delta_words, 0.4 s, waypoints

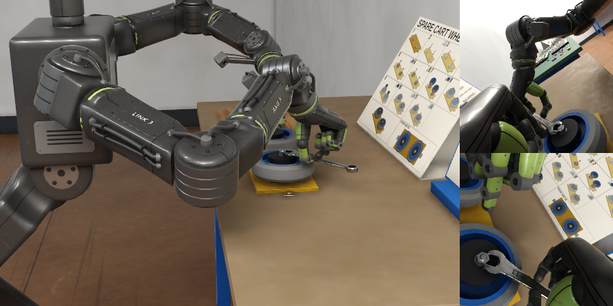R 159 460 1354, 3 100 3, 71 -4 71, 2, tips 17 34 106, 18 57 108, 7 45 64, -10 43 57, -22 41 52. L 99 406 1455, 12 87 -48, -22 50 84, 0, tips 21 -44 80, 17 -48 125, 6 -44 75, -10 -41 66, -22 -39 60. Base. Camera 508, -1 31 95, 100 2 0

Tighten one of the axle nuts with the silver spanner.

R left 2 up 1 away 2 close 2t499503498i501496497m500500500r500500500l501499501 L right 0 tipaway 0t500500500i500500499m500500500r500500500l500500500 B501500500
